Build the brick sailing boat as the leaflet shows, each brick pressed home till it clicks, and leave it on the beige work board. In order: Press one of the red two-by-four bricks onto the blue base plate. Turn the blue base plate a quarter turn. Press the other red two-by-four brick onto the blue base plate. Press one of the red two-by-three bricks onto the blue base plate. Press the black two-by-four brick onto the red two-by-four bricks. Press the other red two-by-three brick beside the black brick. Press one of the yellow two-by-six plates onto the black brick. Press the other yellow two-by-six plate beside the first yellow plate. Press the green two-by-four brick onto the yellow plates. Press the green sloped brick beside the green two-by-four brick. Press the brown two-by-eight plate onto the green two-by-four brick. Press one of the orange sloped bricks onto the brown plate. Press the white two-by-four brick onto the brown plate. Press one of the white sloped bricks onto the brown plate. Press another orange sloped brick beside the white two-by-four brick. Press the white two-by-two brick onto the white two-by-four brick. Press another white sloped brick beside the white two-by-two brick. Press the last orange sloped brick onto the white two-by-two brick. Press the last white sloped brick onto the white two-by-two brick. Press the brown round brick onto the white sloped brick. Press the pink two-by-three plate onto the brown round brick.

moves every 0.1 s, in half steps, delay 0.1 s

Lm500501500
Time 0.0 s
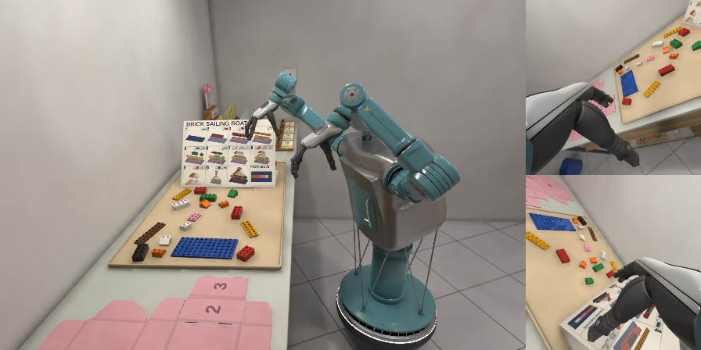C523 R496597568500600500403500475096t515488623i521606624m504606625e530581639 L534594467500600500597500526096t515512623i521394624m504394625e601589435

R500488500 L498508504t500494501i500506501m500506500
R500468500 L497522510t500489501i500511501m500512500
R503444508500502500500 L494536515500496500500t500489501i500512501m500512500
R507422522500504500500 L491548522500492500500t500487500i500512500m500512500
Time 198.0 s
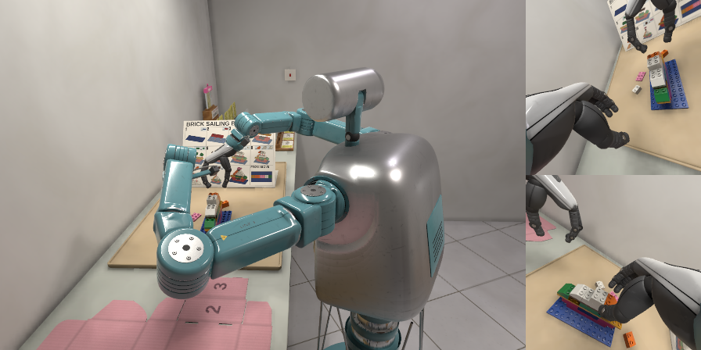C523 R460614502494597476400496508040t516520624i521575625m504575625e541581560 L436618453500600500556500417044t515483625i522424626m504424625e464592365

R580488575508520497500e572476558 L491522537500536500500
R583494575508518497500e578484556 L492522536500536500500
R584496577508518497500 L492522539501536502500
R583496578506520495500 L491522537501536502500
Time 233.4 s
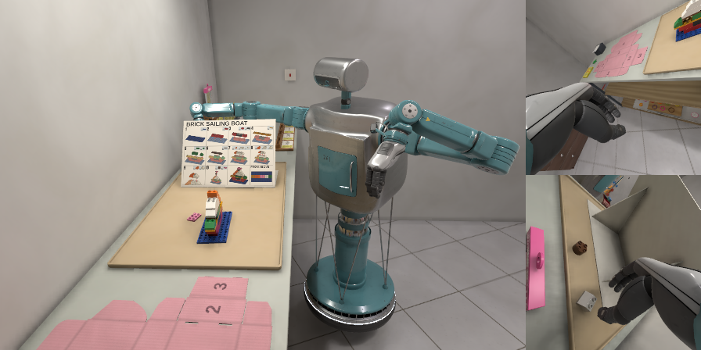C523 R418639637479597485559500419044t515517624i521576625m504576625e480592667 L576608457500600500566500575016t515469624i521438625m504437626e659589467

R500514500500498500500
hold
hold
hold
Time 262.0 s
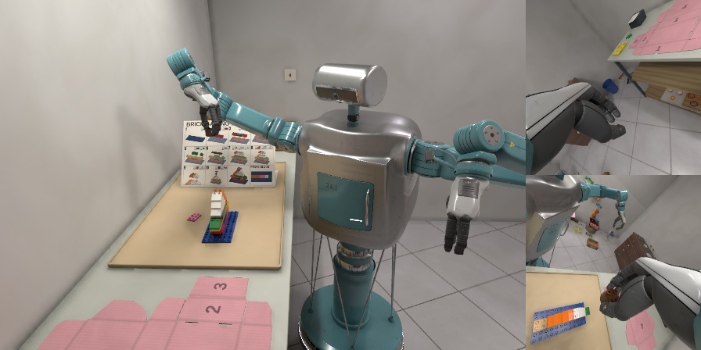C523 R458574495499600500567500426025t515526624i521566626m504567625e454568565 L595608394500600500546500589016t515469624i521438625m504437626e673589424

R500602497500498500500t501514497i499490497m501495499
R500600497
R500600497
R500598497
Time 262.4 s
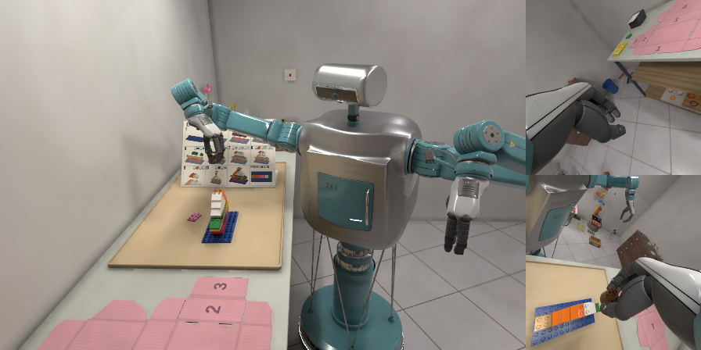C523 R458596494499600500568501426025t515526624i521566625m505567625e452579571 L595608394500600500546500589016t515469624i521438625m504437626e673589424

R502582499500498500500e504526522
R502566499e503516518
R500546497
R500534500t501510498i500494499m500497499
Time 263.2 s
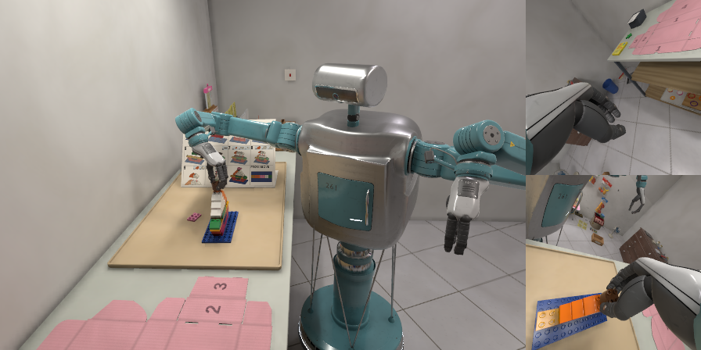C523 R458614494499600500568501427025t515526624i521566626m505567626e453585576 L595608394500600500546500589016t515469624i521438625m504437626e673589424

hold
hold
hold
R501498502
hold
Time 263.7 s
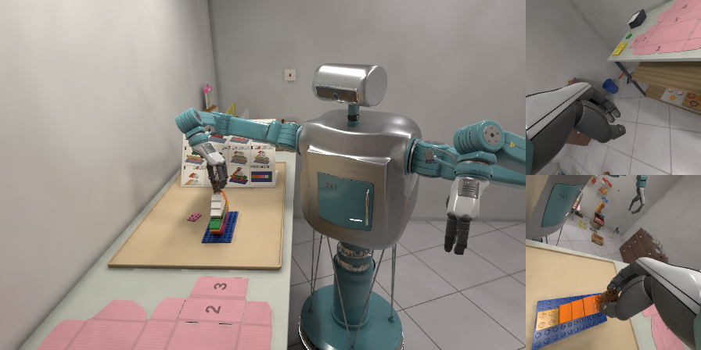C523 R458613494499600500568501427025t515526624i521566625m505567625e453585576 L595608394500600500546500589016t515469624i521438625m504437626e673589424

hold
hold
R498510501
R497518502499498498500
R497518502
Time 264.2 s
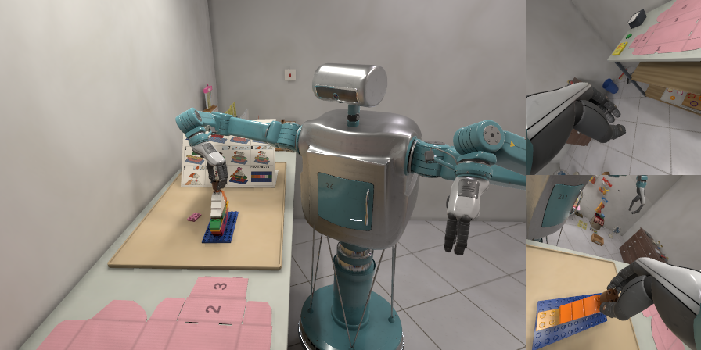C523 R458615494499600500568500427025t515526624i521566625m505567625e453585576 L595608394500600500546500589016t515469624i521438625m504437626e673589424

R498514501
R500508500
hold
hold
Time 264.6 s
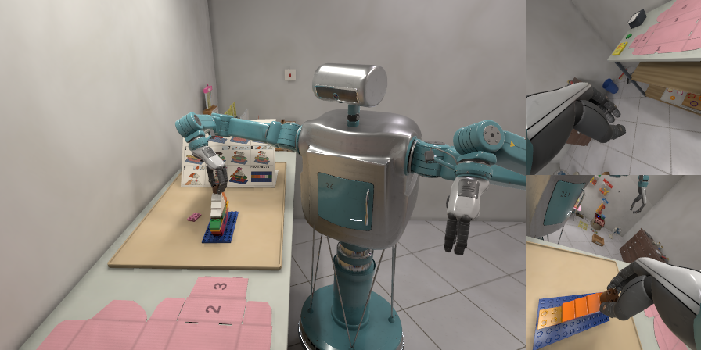C523 R458617494500600499569500428025t515526624i521566625m505567625e453586577 L595608394500600500546500589016t515469624i521438625m504437626e673589424

R500512500t502517495i500489497m500494498
R498522501t503526491i500483494m500491496
R498522501t503532488i499479493m500489496
R498514501t504535485i499477491m500488495
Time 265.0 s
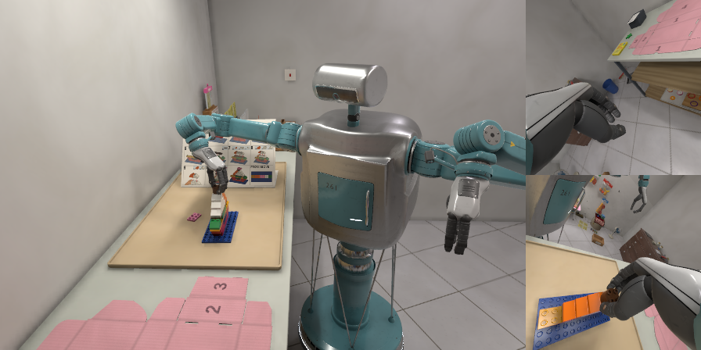C523 R458618494499600498569499427024t515527624i521565625m504566625e453587577 L596608394500600500546500589016t515469624i521438625m504437626e673589424

R500506500t504538483i499475490m500487495
R499500498m501487495
R500494500
R500490500t504537483
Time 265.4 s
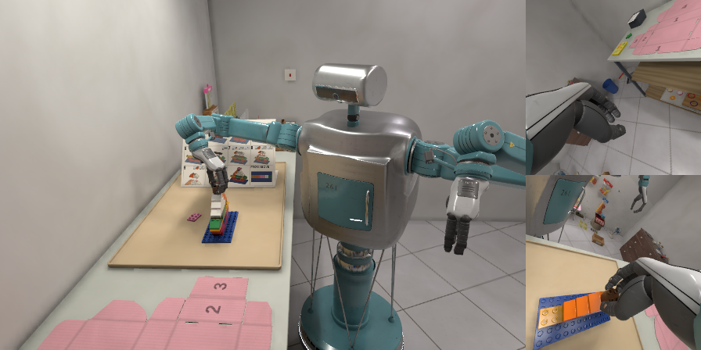C523 R458618494500600499569500427022t515528624i525563625m504567625e453586577 L595608394500600500546500589016t515469624i521438625m504437626e673589424

R502490499t504535485i495479491
Rt504528490i494483494m500489496
Rt504526490i495484494
Rt505527490
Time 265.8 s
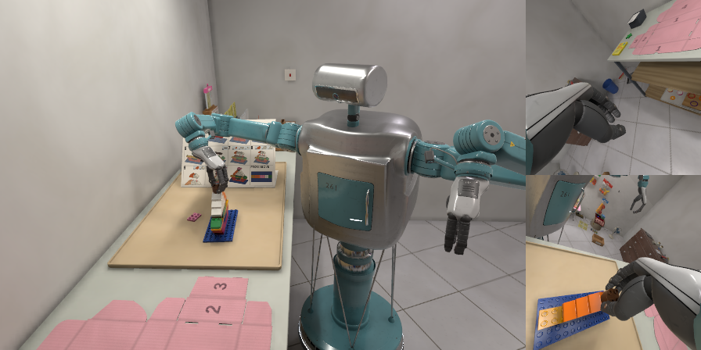C523 R458617494500600499569500427023t515528624i522565625m504567625e453586576 L595608394500600500546500589016t515469624i521438625m504437626e673589424

hold
hold
hold
hold
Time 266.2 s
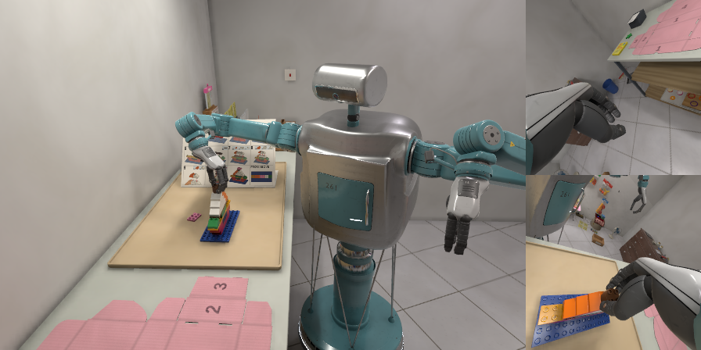C523 R458617494500600499569500428023t517528624i522565625m504567625e453586576 L595608394500600500546500589016t515469624i521438625m504437626e673589424

hold
hold
hold
Rt502526490m501490496
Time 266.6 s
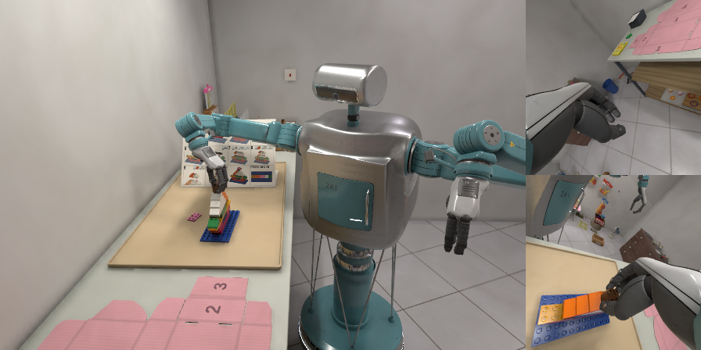C523 R458617494500600499569500428023t517528624i522565625m504567625e453586576 L595608394500600500546500589016t515469624i521438625m504437626e673589424

hold
R500502500
R500506500t501523493i498485495m501491497
R500506500t500510498i499494498m500496499
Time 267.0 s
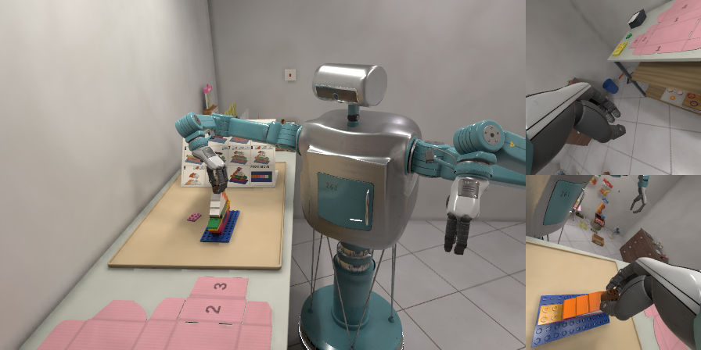C523 R458618494500600499569500428023t516528624i522565625m504567625e453586577 L595608394500600500546500589016t515469624i521438625m504437626e673589424

Rt500499500i500501500m500501500
hold
Rt501499500i500502500m500502500
Rt500499500i500502500m500502500
Rt500496500i500504500m500505500
Rt499492500i499507500m500507500
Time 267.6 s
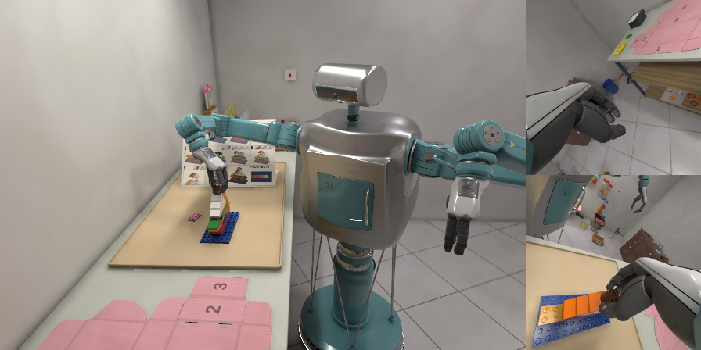C523 R458618494500600499569500428029t516525624i522568625m504569625e453586577 L595608394500600500546500589016t515469624i521438625m504437626e673589424

Rt499494500m500504500
Rt499497500
hold
Rm501500500
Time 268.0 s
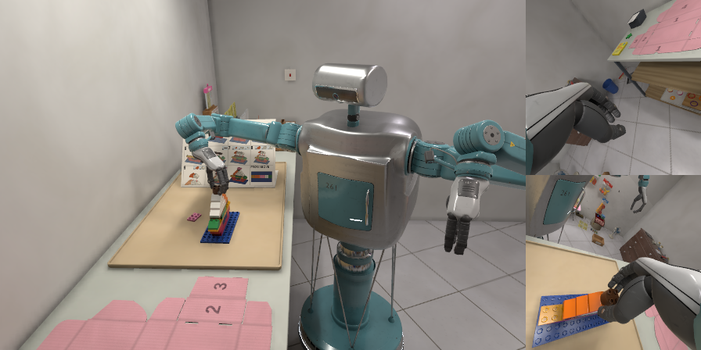C523 R458618494500600499569500428041t515519624i521575625m504574625e453586577 L595608394500600500546500589016t515469624i521438625m504437626e673589424

hold
R500486500
R500468500
R500452500
R500444500
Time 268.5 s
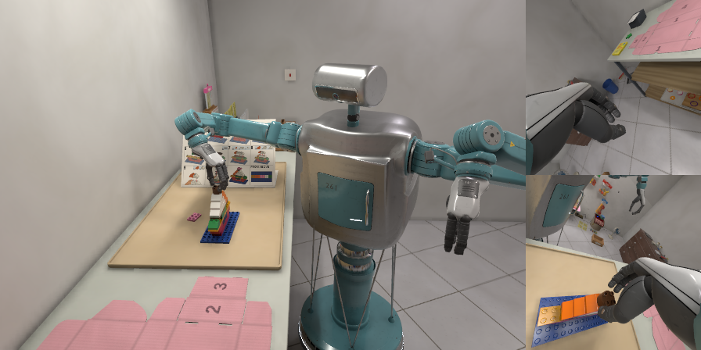C523 R458612494500600499569500428041t515519624i521575625m504574625e453585575 L595608394500600500546500589016t515469624i521438625m504437626e673589424

R500460500
R500484500
hold
hold
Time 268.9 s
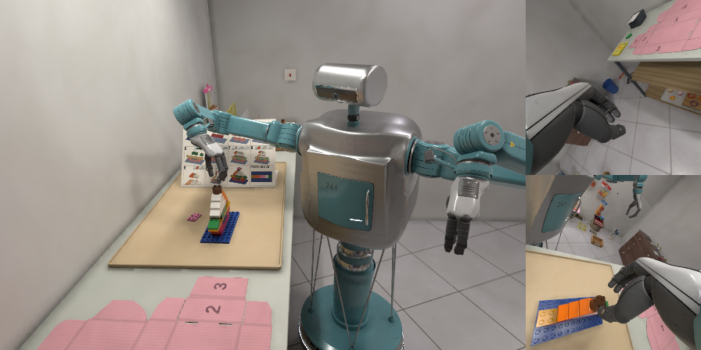C523 R458606494500600499569500428041t515519624i521575625m504574625e453583574 L595608394500600500546500589016t515469624i521438625m504437626e673589424

hold
Rt500498501i499503501m500498499
Rt500490502i498512502m500484490
Rt500479501i496522501m501475474
Rt500473498i495524498m501473459
Rt500478497i496519496m501485461
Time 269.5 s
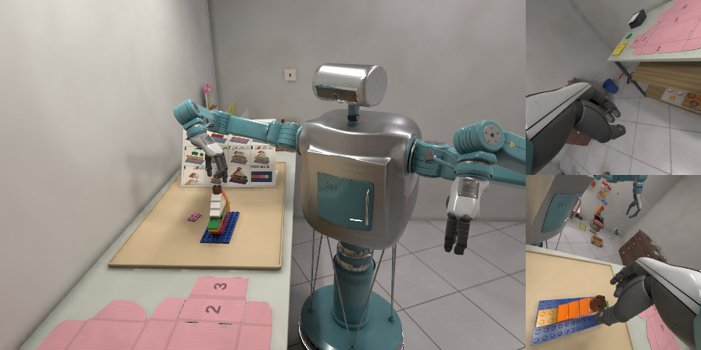C523 R458606494500600499569500428057t515500626i518596627m505549600e453583574 L595608394500600500546500589016t515469624i521438625m504437626e673589424

Rm501494478
Rm501499490
Rm500500496
hold
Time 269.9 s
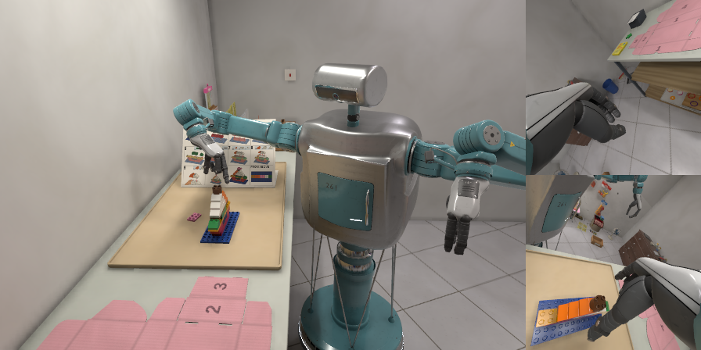C523 R458607494500600499569500428071t515488623i516605624m506544576e453583574 L595608394500600500546500589016t515469624i521438625m504437626e673589424

Rm500500498
hold
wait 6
R483500511500498500500t500509501i500496501
R461500522500496500500t500515501i500490501
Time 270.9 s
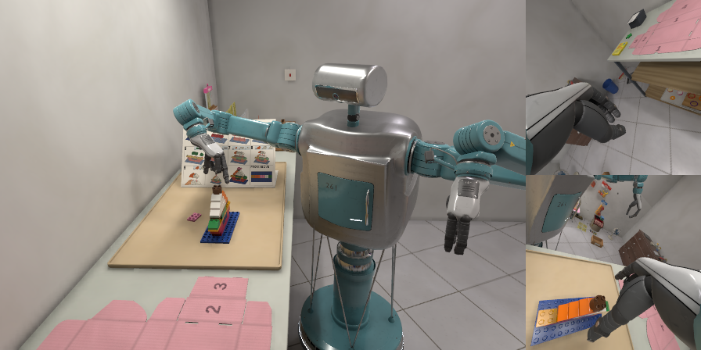C523 R456606495500600499569500428069t515489623i516604624m506544574e453583574 L595608394500600500546500589016t515469624i521438625m504437626e673589424

R440500534502490499500t500515499i499487501
R425504543502484499500t500512494
R415516547501480502500t500512487i500490491e498496491
R415530547501478502500t500511484i500489485e499492488
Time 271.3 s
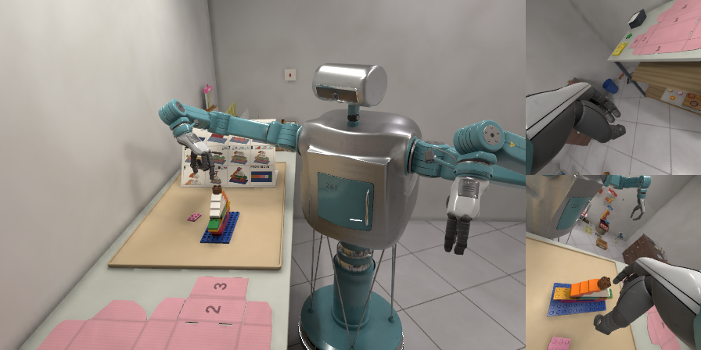C523 R441608503500600499576499435043t515508619i515589624m506544574e453584574 L595608394500600500546500589016t515469624i521438625m504437626e674589424

R431558538501478502500t500505491i501489483
R451584528501478502500t500505493i500498492
R474602515501478502500i501497495
R492606506501478502500t500505499i500496500m500500499
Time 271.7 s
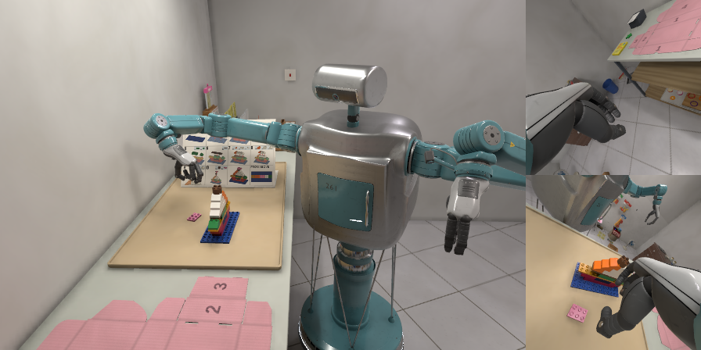C523 R430624510500600500586500449030t516517607i516579609m506544574e452586572 L595608394500600500546500589016t515469624i521438625m504437626e673589423

R498598501500480500500t500500499i500498498m501500500
R500584500500484500500t501505499i501496499m500500499
R500564500500488500500t500499499i500501499m500500501
R500544500501492502500t500499500
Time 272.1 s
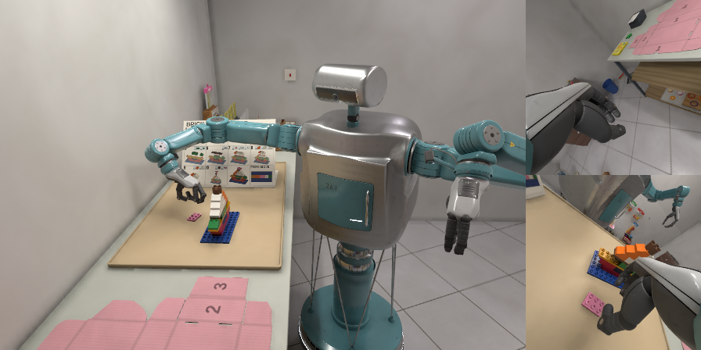C523 R430643510501600500592500460025t516520606i516575607m506544574e450590569 L595608394500600500546500589016t515469624i521438625m504437626e673589423

R500522500
hold
hold
hold
R500522500
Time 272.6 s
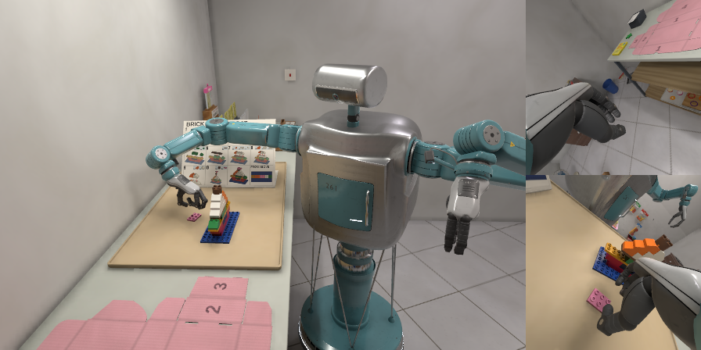C523 R430646510500600500592500462028t516518606i516577607m506544575e450590569 L595608394500600500546500589016t515469624i521438625m504437626e673589423

R501542502
R501546502e498502494
R503538500t500503500i500497500
R502528499t501505500i501495500
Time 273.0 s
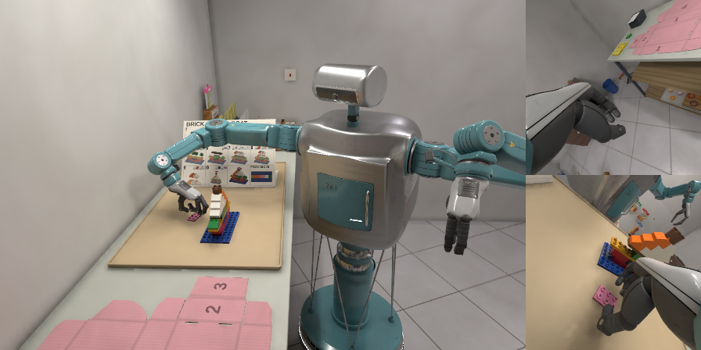C523 R430653510500600501592500462028t516518606i516577607m506544575e450591568 L595607394500600500546500589016t515469624i521438625m504437626e674588424

R500522500
R500512500i501495500
R498504501t500502500i500495501
R498504501500500500500
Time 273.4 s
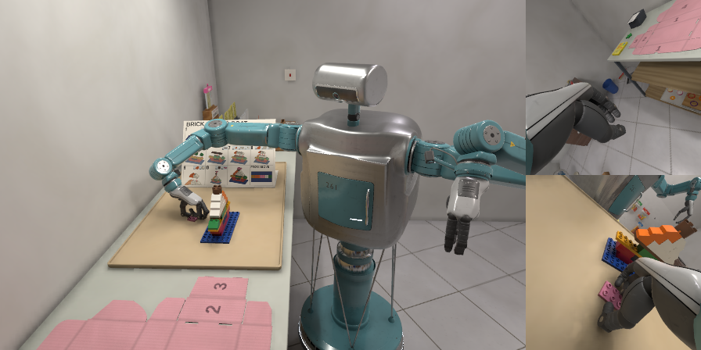C523 R431657510500600500592500461021t517522606i517572607m506544575e450592568 L596608394500600500546500589016t515469624i521438625m504437626e674588424

Rt499497500i500495501
Ri501495500
Rt500496500
Ri500495500
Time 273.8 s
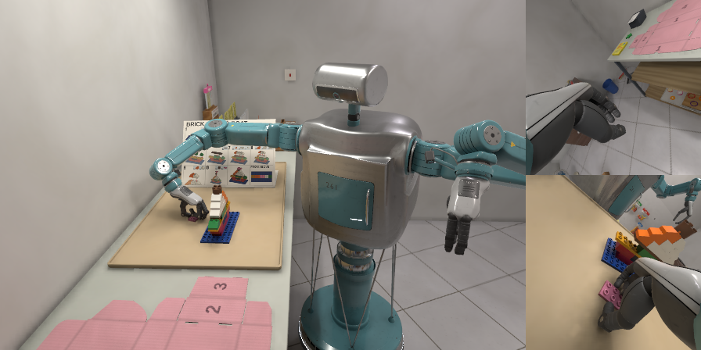C523 R431657510500600500592500462020t516520606i517567607m506544575e450592568 L596608394500600500546500589016t515469624i521438625m504437626e674588424

hold
R497504502i500496500
Ri500496500
Ri500496500
Rt500502500i500499500m500500499
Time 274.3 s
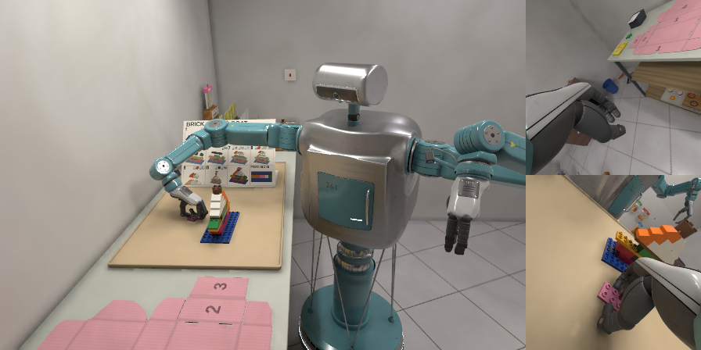C523 R431657510500600500592500462020t516519606i518563607m506544575e450592568 L596608394500600500546500589016t515469624i521438625m504437626e674588424

Rt501507499i501495498m500500497
R497502502t501512498i502491496
R498492501t501511497i502490495m500500497
R501480502t501511496i502487494m500500497
R500460500500498500500m500500497
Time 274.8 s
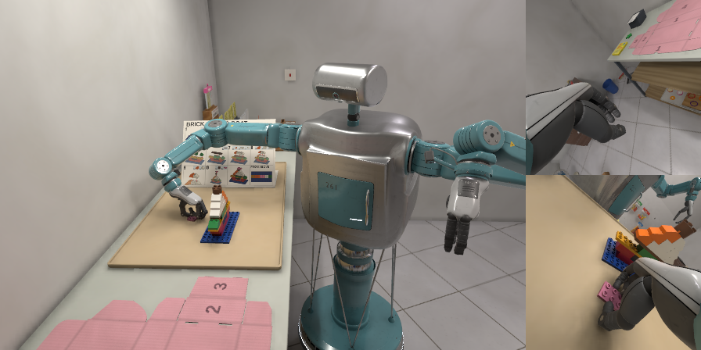C523 R430656510500600500592500461016t517523607i518565608m506544571e450592568 L595608394500600500546500589016t515469624i521438625m504437626e674589424

R500442500500494500500i502487494m500500497
R500420500500490500500
R500400500500488500500t499510495m500500497
R503390498500486500500
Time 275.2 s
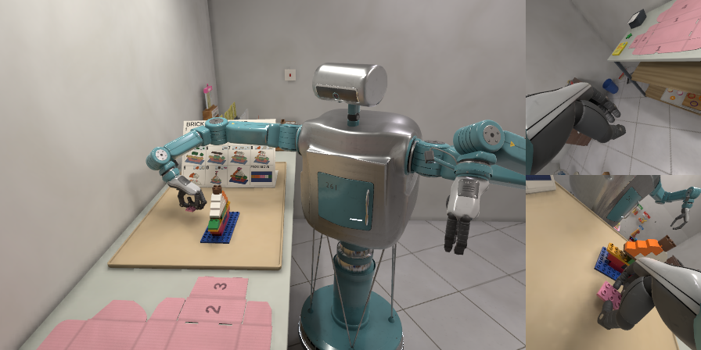C523 R430641510500600500594500466016t518523608i517565608m506544568e450588568 L595608394500600500546500589016t515469624i521438625m504437626e674588424

R511392491500486500500m500500497e498464481 Le500502500
R531404478502486499500
R555420463502486499500m500501497
R574450448500486500500
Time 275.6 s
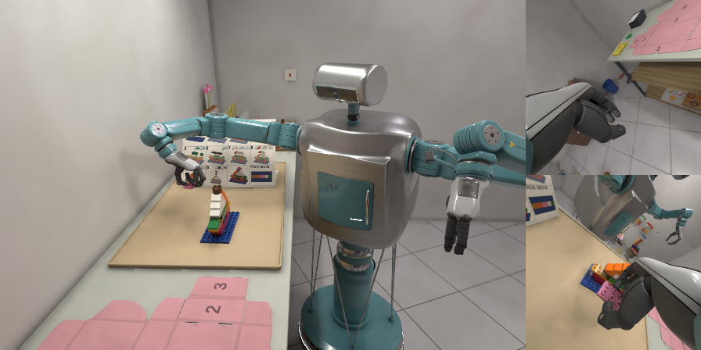C523 R435619507500600500597500476016t518523608i517565608m506544565e450582564 L595608394500600500546500589016t515469624i521438625m504437626e674589424

R583476441499486498500
R580492446500488497500e499482473
R566500454502490499500
R549502465499494498500
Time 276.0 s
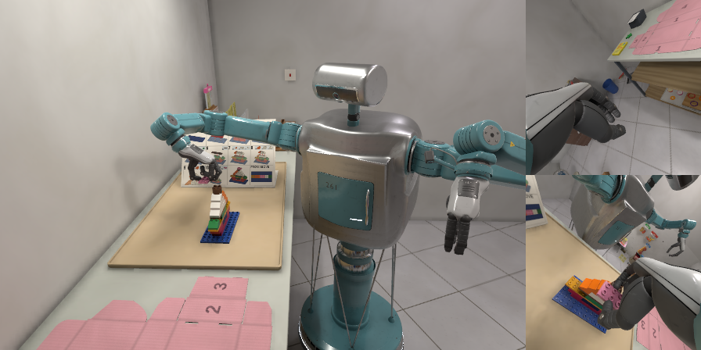C523 R452614495500600501599500486016t518523608i517565608m506545563e450578559 L595608394500600500546500589016t515469624i521438625m504437626e673589423

R533502477499496498500
R517500489
hold
hold
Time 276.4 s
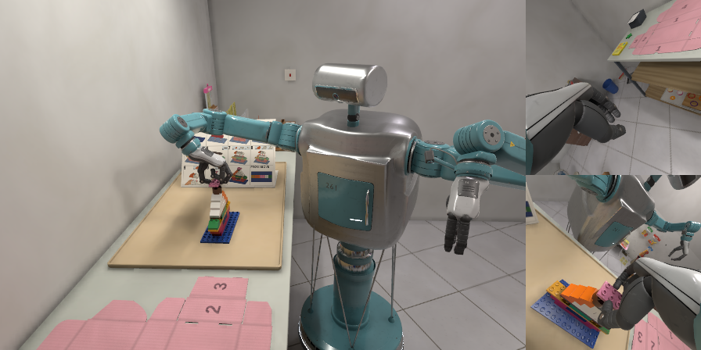C523 R458614491500600501599500489016t518523608i517565608m506545563e449578557 L595608394500600500546500589016t515469624i521438625m504437626e673589423

Rt498510495
hold
hold
R499508498504494502500
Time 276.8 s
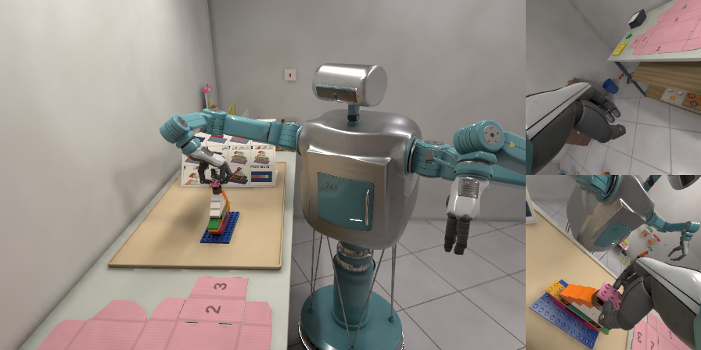C523 R458614491500600500599500489016t517524608i517565609m506545563e449578557 L595608394500600500546500589016t515469624i521438625m504437626e673589423

R499514496510490503500
R499516496507492502500
R502512499
R501506502
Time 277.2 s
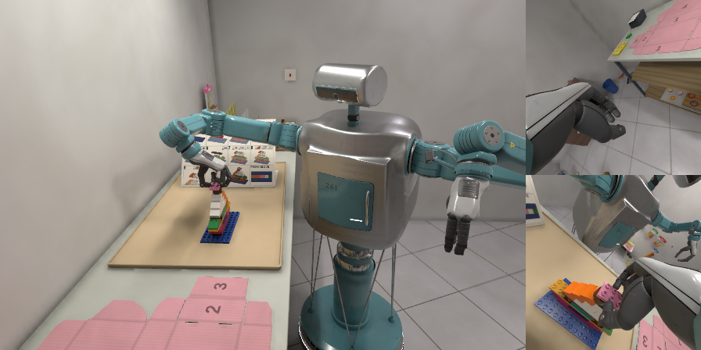C523 R458617491499600504600502494016t517524608i517565609m506545563e449578553 L595608394500600500546500589016t515469624i521438625m504437626e673589423

hold
hold
hold
R500504500t499505498i501493497
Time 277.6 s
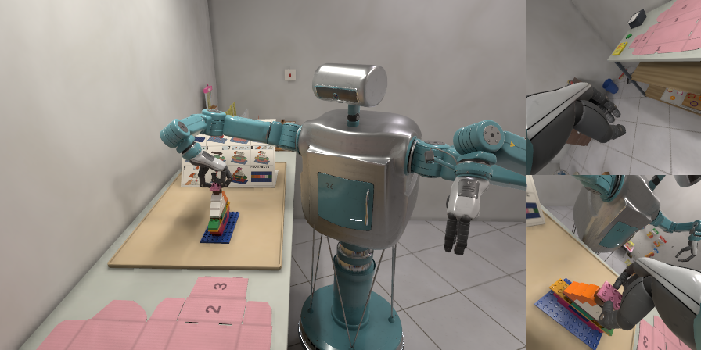C523 R458617491499600504600502494016t517524608i517565609m506545563e449578554 L595608394500600500546500589016t515469624i521438625m504437626e673589423

Rt499500500i500499500
Rt500499500i500501500
Rt500498500i500502500
Rt500497500i500503500
Rt500497500i500503500
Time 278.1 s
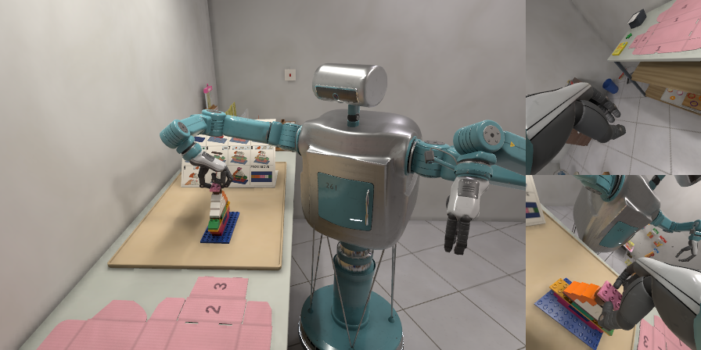C523 R458617491499600504600502494020t517522608i517567609m506545563e449578554 L595608394500600500546500589016t515469624i521438625m504437626e673589423

R501496502t498494500i499507499m500499504
R501490504t500504498i500496499m500499512
R499482508496504498500t501512498i501489499m500499511
R500480510490508497500
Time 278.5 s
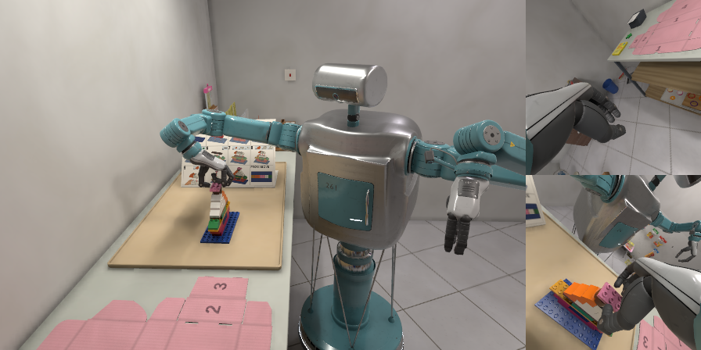C523 R458616492499600503600501493017t516523607i517566608m506543572e449578555 L595608394500600500546500589016t515469624i521438625m504437626e673589423

R500488507t501510500i501495500
R500496503t500506500i500496500
Rt500504500
Rt500501500i500499500
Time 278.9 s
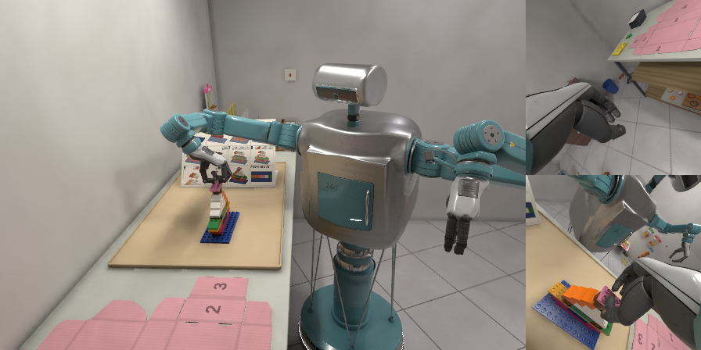C523 R458614492500600500600500490002t517534607i518559608m506543574e449578558 L595608394500600500546500589016t515469624i521438625m504437626e673589423

Rt500498498i501495498m500500499
Rt500499500i500499500m500501500
Rt500500499i500499500m500501500
Rt501505498i501497498m500500499
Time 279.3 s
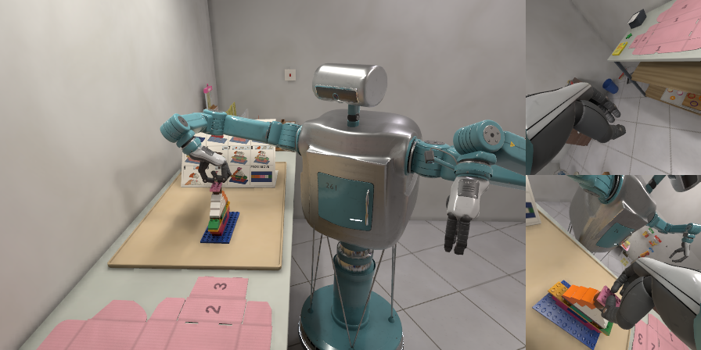C523 R458614492500600500600500490002t517533606i519557608m506544574e449578557 L595608394500600500546500589016t515469624i521438625m504437626e673589423

R500506500t500501500i500501500m500500501
R500514500t500501500i500499499m500499500
R498522501t500504499i500496499m500500498
R498526501t500501501i499502502m500500501
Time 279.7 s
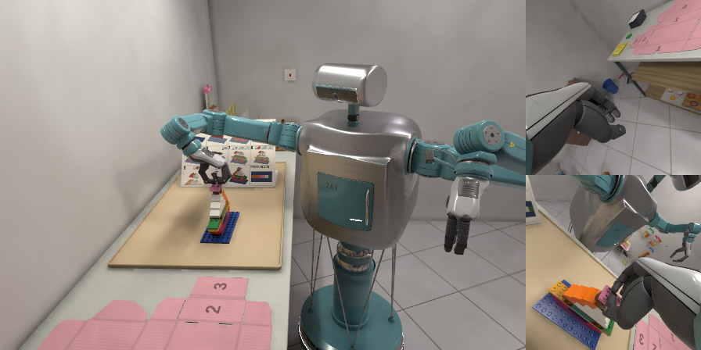C523 R458616493500600500600500490000t518536605i519555606m506543573e449579558 L595608394500600500546500589016t515469624i521438625m504437626e673589423

R498528501i499502501m500500501
R495530504t501501501i500501502m499500500
R495532504502500499500t501503500i500499501m500500497
R497528502m500500498
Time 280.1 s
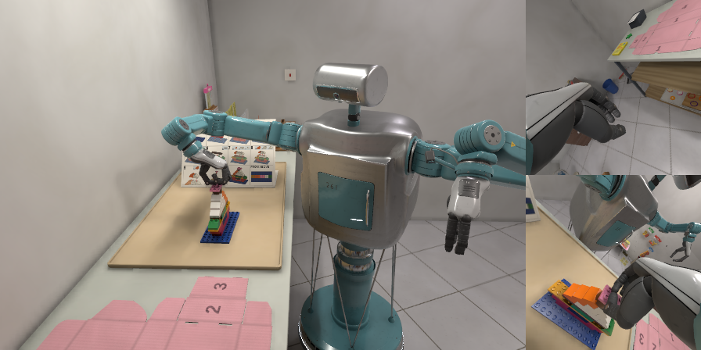C523 R458617492500600499599500490000t518539603i520553603m506544573e449580558 L596608394500600500546500589016t515469624i521438625m504437626e673589424

R496514501t500500502i499501503e502496499
R493496500t499495503i498507505m500500501
R496478501t499491504i498510505m500500502
R498466501t500490504i498510504m500500502
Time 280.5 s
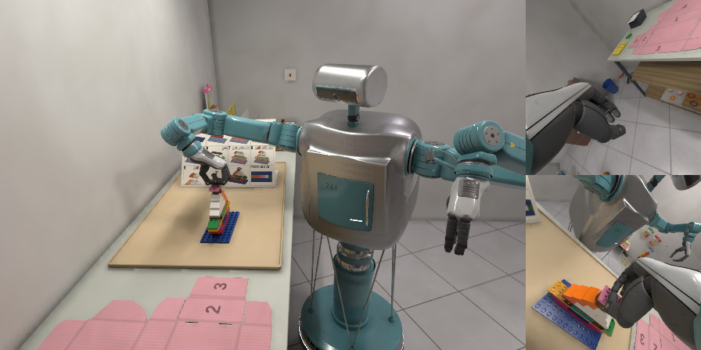C523 R458615492500600500599500490000t518536605i519558606m506543573e449578558 L595608394500600500546500589016t515469624i521438625m504437626e673589423

R500472500t500495501
Ri500502501
hold
hold
R498488501500506500500t500497500i500502500
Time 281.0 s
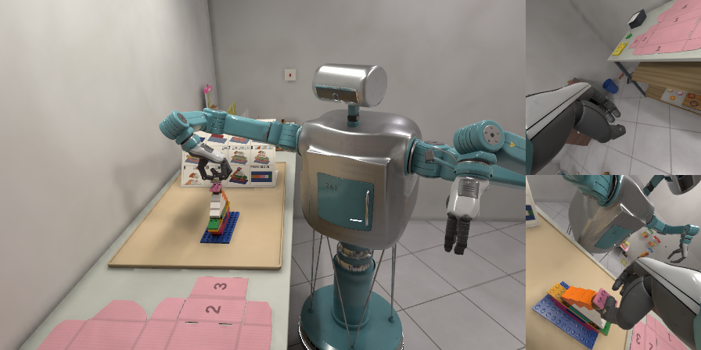C523 R457612492500600500600500490007t518531606i518563608m506543574e450577557 L595608394500600500546500589016t515469624i521438625m504437626e673589423

R496476501500514500500t499491500i499508499
R494476502500524500500t499487501i498513499
R497484502500534500500t498486504i497516505
R498490501500538500500t497484512i498518514
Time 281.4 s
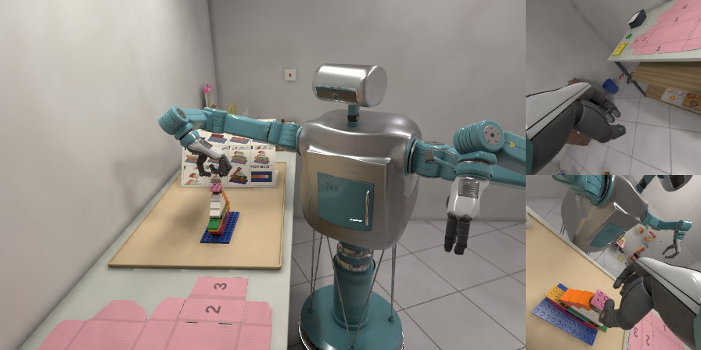C523 R457607493500600500597500477022t517522607i517573608m506543574e450577561 L595608394500600500546500589016t515469624i521438625m504437626e673589423

R498490501500538500500t498485516i499513517
R497490502500538500500t502488513i500506511
R497490502500540500500t502495506i500503504e508502534
R498490501500540500500t502499502
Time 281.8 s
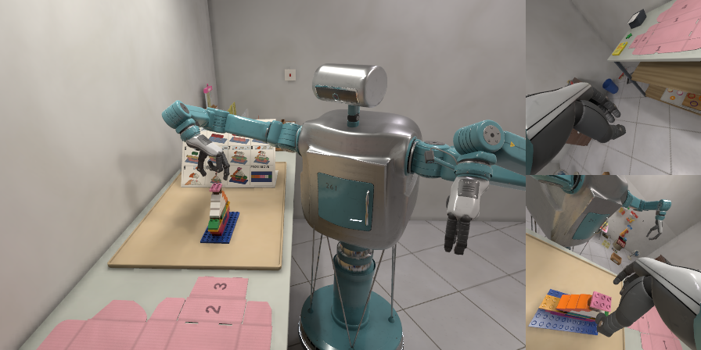C523 R456605493500600500587500450047t516504623i515589625m506543574e451578567 L595608394500600500546500589016t515469624i521438625m504437626e673589423

R498488501500538500500t499499501
R497490500500538500500
R497490500498538501500
R498490501498538501500
